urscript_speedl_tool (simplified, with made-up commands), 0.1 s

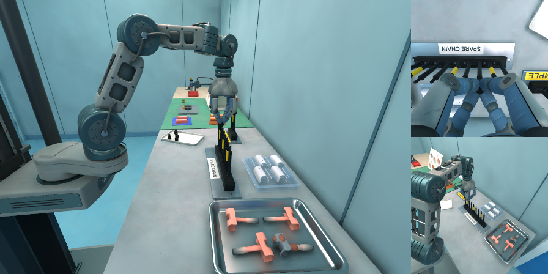R 65 239 736, 0 100 0, 66 0 76, 6, tips 0 -12 157, 13 0 157, 0 14 157, -13 0 157. Base. Camera 435, 0 40 92, 100 0 0

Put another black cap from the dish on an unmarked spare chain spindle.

speedl(in_tool([0.000, 0.001, 0.021, 0.00, 0.00, 0.00]), a=5)
rq_move(255)
set_thumb([0.000, 0.000, 0.000])
set_index([0.000, 0.000, 0.000])
set_middle([0.000, 0.000, 0.000])
set_ring([0.000, 0.000, 0.000])
set_base([0.000, 0.000, 0.00])
